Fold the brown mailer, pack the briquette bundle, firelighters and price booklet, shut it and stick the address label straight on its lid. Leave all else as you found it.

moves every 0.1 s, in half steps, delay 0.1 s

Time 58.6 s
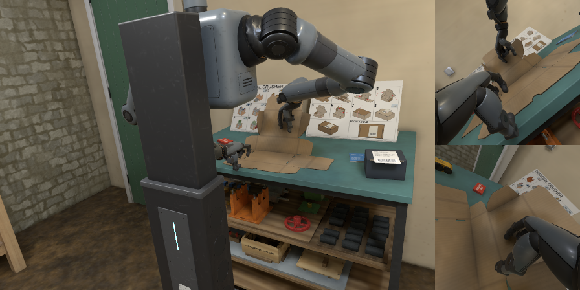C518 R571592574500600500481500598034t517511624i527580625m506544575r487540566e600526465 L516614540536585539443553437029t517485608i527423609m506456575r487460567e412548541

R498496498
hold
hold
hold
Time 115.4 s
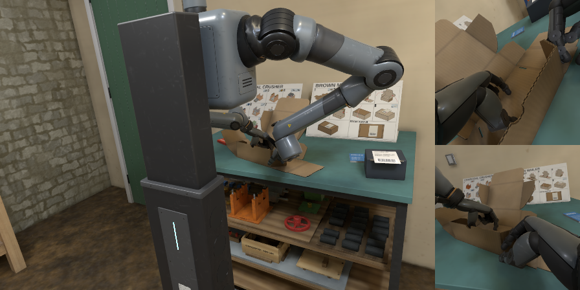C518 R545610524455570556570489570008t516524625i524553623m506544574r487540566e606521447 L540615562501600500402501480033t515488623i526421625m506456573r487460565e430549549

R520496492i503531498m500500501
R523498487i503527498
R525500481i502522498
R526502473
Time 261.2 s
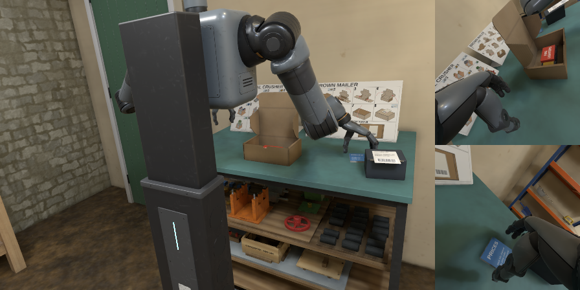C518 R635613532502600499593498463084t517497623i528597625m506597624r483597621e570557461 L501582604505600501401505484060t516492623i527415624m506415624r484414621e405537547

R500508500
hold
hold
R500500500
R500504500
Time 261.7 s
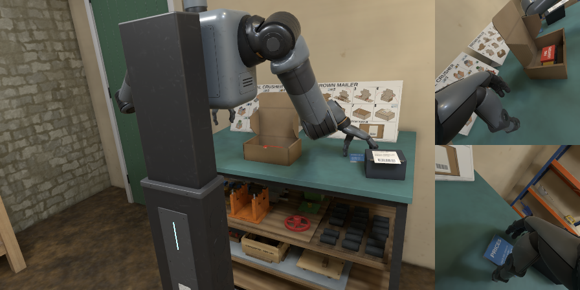C518 R635616532502600499593498463084t517497623i528597625m506597624r483597621e569557461 L501582604505600501401505484060t516492623i527415624m506415624r484414621e405537547

R500508500
R500510500
R500510500
R500510500
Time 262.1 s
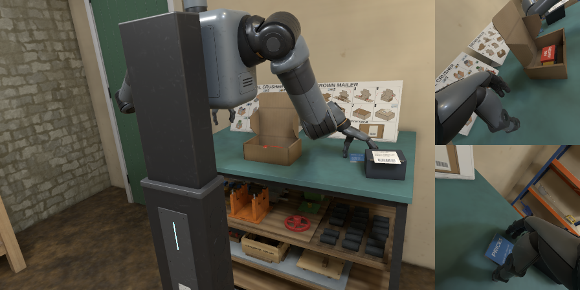C518 R635617532502600499593498463084t516496623i528597625m506597624r483597621e569557461 L501582604505600501401505484060t516492623i527415624m506415624r484414621e405537547

R500512500
R498516500t501501500
R498520500
R500502500500500500500
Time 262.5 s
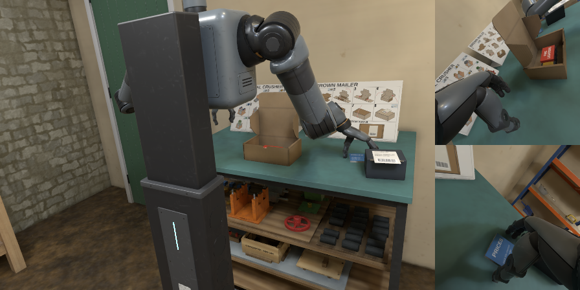C518 R635617532502600500593498463084t516496623i528597625m506597624r483597621e569557462 L500582604505600502401505485060t516492623i527415624m506415624r484414621e405537547

Rt502502501
hold
Rt500501500m500500501
hold
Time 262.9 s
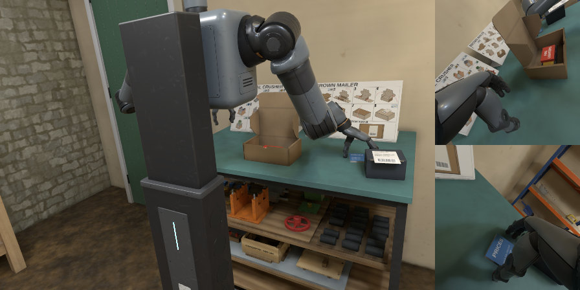C518 R635617532502600500593498463084t517497624i528597625m506596624r483597621e569557461 L501582604505600501401505484060t516492623i527415624m506415624r484414621e405537547

hold
R498504500498500500500t500504500i500496500m500496500r500496500
R498506500t500510500i499490500m500490500r501491500
R498508498t500514500i499488500m500488500r501488500
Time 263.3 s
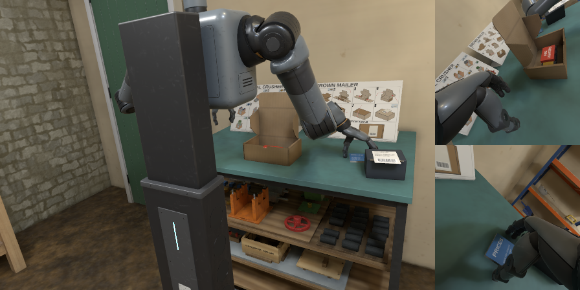C518 R635617532502600499593498464081t517498623i528594625m506595625r483595621e569557462 L500582604505600501401505484060t516492623i527415624m506415624r484414621e404537547

R500510498t500515501i499488500m500488500r501488500
Rt500515501i499488500m500488500r501488500
R503512497t501514501i500495500m500495500r500495500
Ri500495500m500495500r500495500
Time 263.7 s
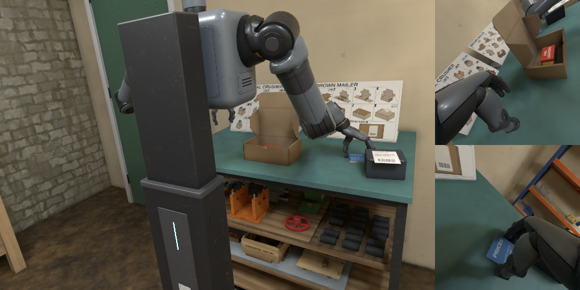C518 R634617532502600500593498464058t516505624i526579625m506580625r484580621e569557462 L500582604505600501401505484060t516492623i527415624m506415624r484414621e404537547

Rt501503500i500499500m500500499r500495500
Rt501507500i500497500m500499500
Rt501509500i500497500m500499500r500499500
Rt501511500i500496499m500498500r500498500
hold
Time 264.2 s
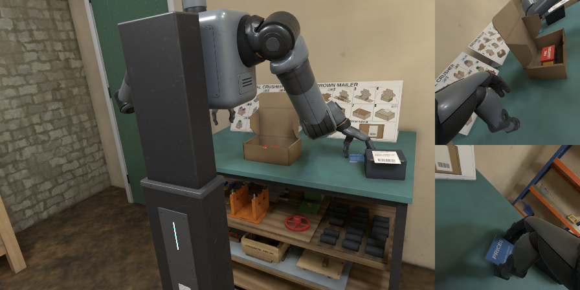C518 R635617532501600500593499464058t516504623i526577625m506579624r485577621e569557462 L500582604505600501401505484060t516492623i527415624m506415624r484414621e405537547

hold
Rt501511500i500497500m500498500
hold
hold
Rt501512500
R501514496
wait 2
R502496498
R501484496
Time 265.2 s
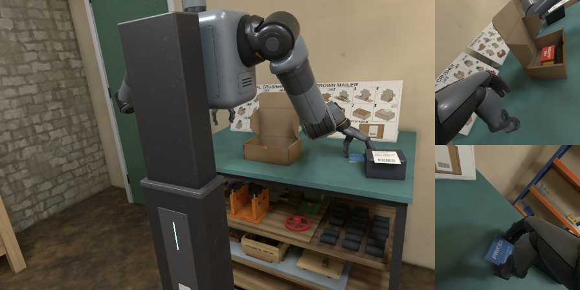C518 R634617532501600500593499464056t516505623i526577625m506578625r485576621e569557462 L500582604505600501401505485060t516492623i527415624m506415624r484414621e405537547

R502450498i500495499m500497499r500498499
R498416498
R490400498500498500500
R477408493500496502500
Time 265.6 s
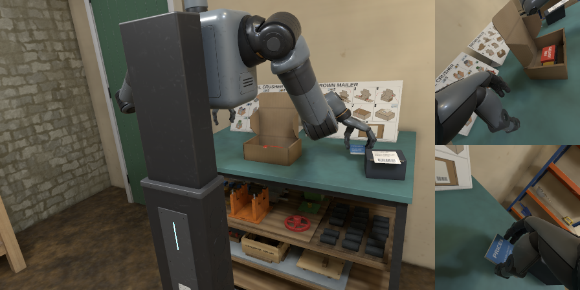C518 R635604532502600499593498464056t516506623i526578624m506578624r485575621e570557460 L501582604505600501401505485060t516492623i527415624m506415624r484414621e405537547

R448436487501492506500
R416464480500488508500e472520459
R391484473500484510500e460526448
R378494470501482513500e450526446
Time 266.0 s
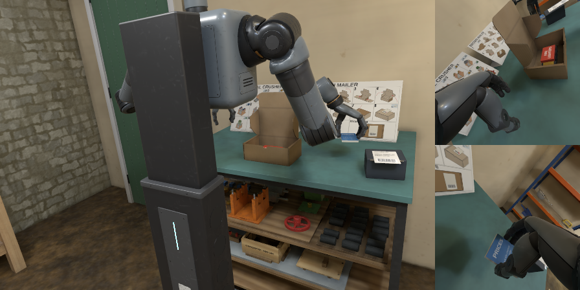C518 R621592529498600500595502470056t516506623i526578624m506578624r485575620e567560455 L501582604505600501401505484060t516492623i527415624m506415624r484414621e405537547

R372498468501480515500
R373498471501480515500
R375498471501482513500
R373500471501480513500
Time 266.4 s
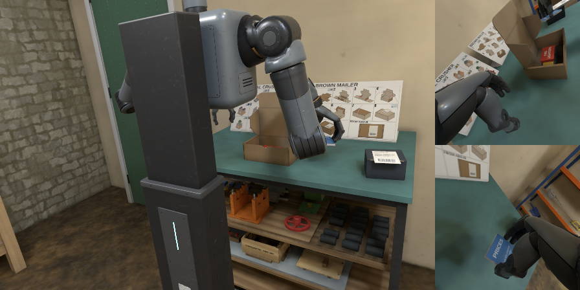C518 R594591522489599501598511484056t516506623i526578624m506578624r485575620e555565443 L500582604505600501401505485060t516492623i527415624m506415624r484414621e405537547

R376500478499476512500e458504456
R381500493500472510500e472502469
R392500526501462504500e489500494
R404504557500450498500
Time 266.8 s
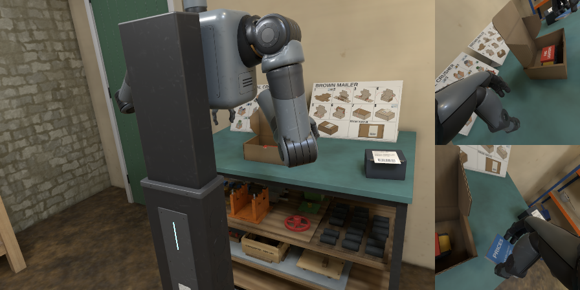C518 R568590519482598499598518503056t516506623i526578624m506578624r485575620e546566433 L500582604505600501401505485060t516492623i527415624m506415624r484414621e405537547

R412504577502442492500
R418506585502440490500
R432504588504438491500
R449506585508438490500e541492546
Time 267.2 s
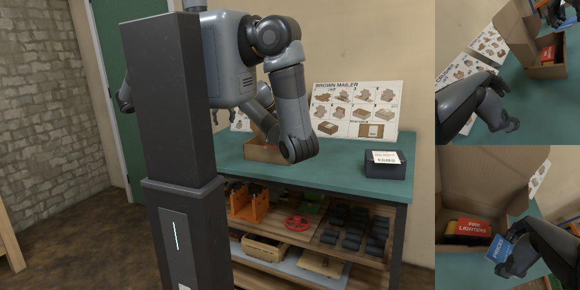C518 R550591535490599494589511544056t516506623i526578624m506578624r485575620e548566440 L501582604505600501401505484060t516492623i527415624m506415624r484414621e405537547

R470508582511440488500
R489512579513444488500
R509524573510460492500
R522536562507478497500t500509500
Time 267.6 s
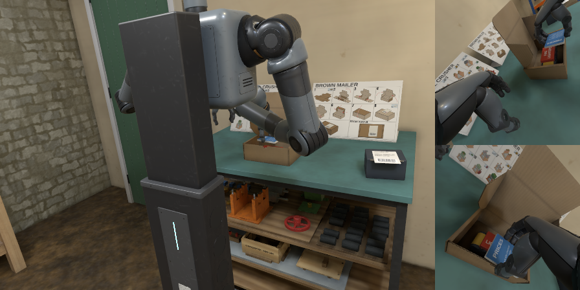C518 R545593552501600499564500577056t516506623i526578624m506578624r485575620e557564449 L501582604505600501401505484060t516492623i527415624m506415624r484414621e405537547

R519526537
R507510514502498500500
hold
hold
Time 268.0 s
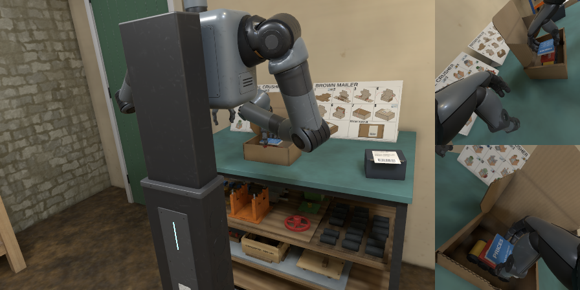C518 R548597559501600500559499581056t516506623i526578624m506578624r485575620e560563453 L501582604505600501401505484060t516492623i527415624m506415624r484414621e405537547

R502522500502500500500
R504540501502498500500
R502530498502498500500
R500510500
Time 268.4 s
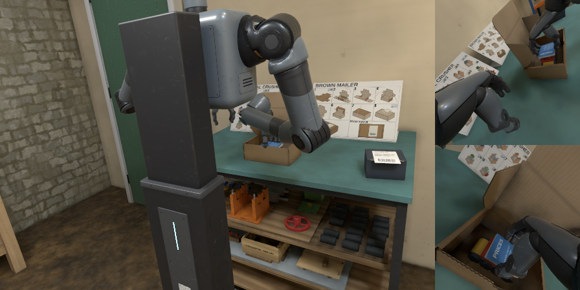C518 R548602559501600501559498581056t516506623i526578624m506578624r485575620e560563452 L501582604505600501401505484060t516492623i527415624m506415624r484414621e405537547

hold
hold
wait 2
R500502500
R500506498
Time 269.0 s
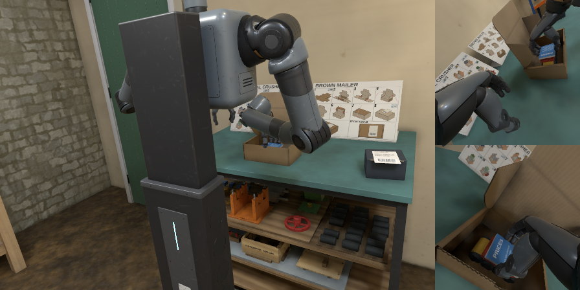C518 R548603559501600502559498581056t516506623i526578624m506578624r485575620e560563451 L501582604505600501401505484060t516492623i527415624m506415624r484414621e405537547

R500508498
R500510500
R500512500
R500498500
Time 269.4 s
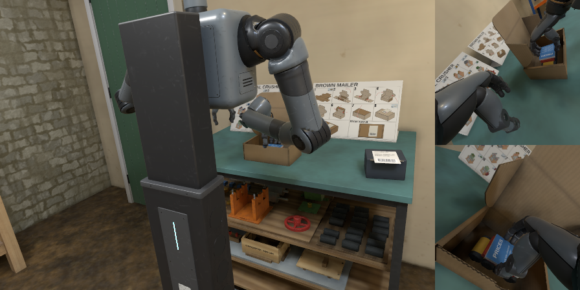C518 R548604559501600502559497581055t516506623i526577624m506578624r485575620e560563451 L500582604505600501401505484060t516492623i527415624m506415624r484414621e405537547

hold
hold
Rt501508500i500496500m500496500
R500504498
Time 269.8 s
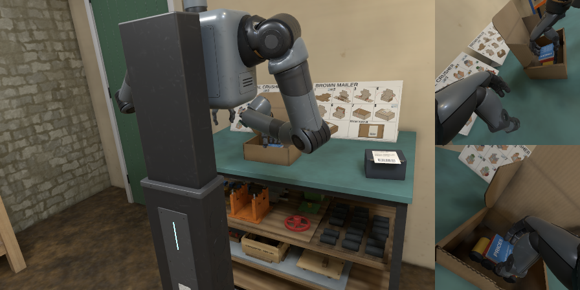C518 R548603559501600502559497581051t516509623i526574624m506578624r485575620e560563451 L500582604505600501401505484060t516492623i527415624m506415624r484414621e405537547

hold
hold
R500500500500500500500
hold
hold
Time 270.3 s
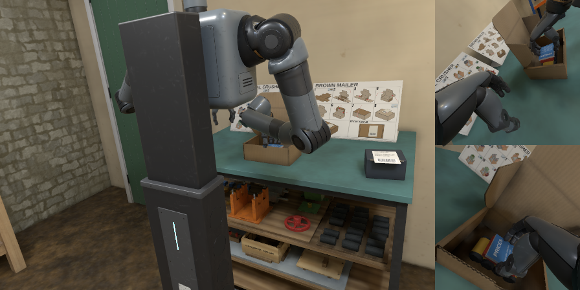C518 R548603559501600503558497581050t516509623i526574624m506577625r485575620e560563451 L500582604505600501401505484060t516492623i527415624m506415624r484414621e405537547

hold
Rt501507500i500497500
Rt500503500i500499500m500499500
Rt500499500i500501500m500501500
Rt500498500r500502500
Rt500498500i500502500m500502500r500503500
Rt500497500i500503500m500503500r500503500
Rt500495500i501507500m500507500r499506500
Rt500494500i501515500m500510500r499511500
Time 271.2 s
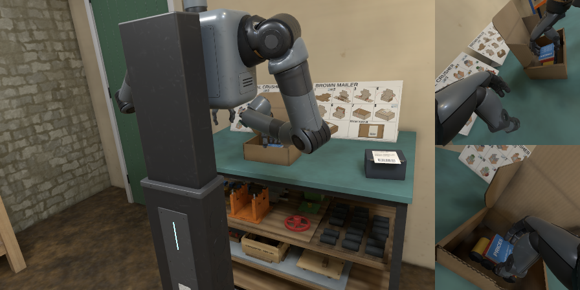C518 R548603559501600503559497581054t516507623i526576624m506579625r485577620e560563451 L500582604505600501401505484060t516492623i527415624m506415624r484414621e405537547

Rt501498500i501516500
Rt501501500i501507500r499507500
Ri500499500m500501500
Ri500497500
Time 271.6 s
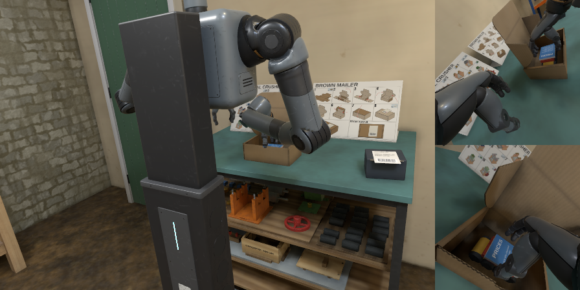C518 R548603559501600502559497581070t517504624i528591625m506589625r484588621e560563451 L501582604505600501401505484060t516492623i527415624m506415624r484414621e405537547

hold
R500492500
R500482500
R500468500498502500500
R500458498
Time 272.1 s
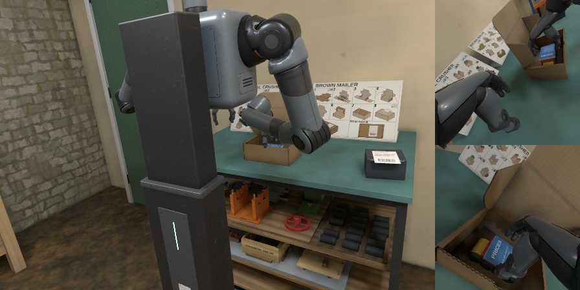C518 R548601559501600503558497581068t517504624i527589625m506589625r484589621e560563451 L501582604505600501401505484060t516492623i527415624m506415624r484414621e405537547

R500470498
R500490500
R500500500
R500500500
